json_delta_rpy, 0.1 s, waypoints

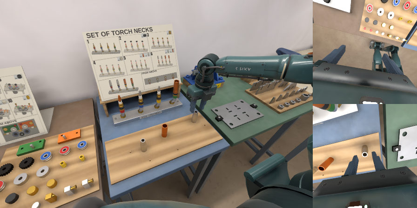R 449 -386 895, 0 0 -100, -2 -100 0, 41. L 314 364 1067, 0 0 -100, 0 -100 0, 110. Base. Head -24 41. Camera 106 -34 1315, 69 -31 -65, -41 -91 0

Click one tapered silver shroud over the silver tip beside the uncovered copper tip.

{"right": {"position": {"x": 0.0, "y": 0.0, "z": -25.5}}, "left": {"position": {"x": -0.1, "y": 0.1, "z": 0.0}}, "base": {"forward": 0.3, "left": -0.5, "turn_left": 0.0}, "head": {"pan": 0.4, "tilt": 0.0}}
